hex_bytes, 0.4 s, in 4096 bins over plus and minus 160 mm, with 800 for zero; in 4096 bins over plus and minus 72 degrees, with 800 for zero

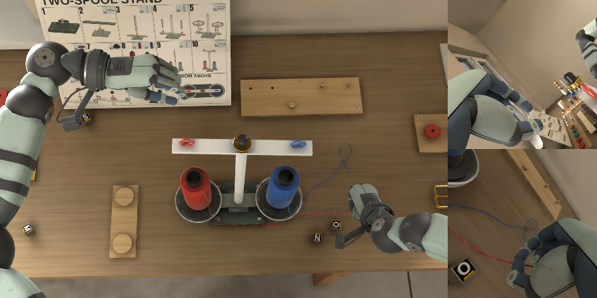R 275 1118 273, 0 100 0, -9 0 100, 0, tips 14 34 90, 16 43 92, 5 36 59, -8 34 53. L -83 747 364, 71 69 -12, -70 72 -2, 6, tips 13 -26 104, 13 -52 105, 5 -37 63, -8 -34 56. Base. Camera 1935, -1 94 35, 100 1 0

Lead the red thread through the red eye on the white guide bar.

94B61C66F800800800FFA8008008008008008008008008008008008008027FD802800800800ECE800800800800800800800800800800800800800800800
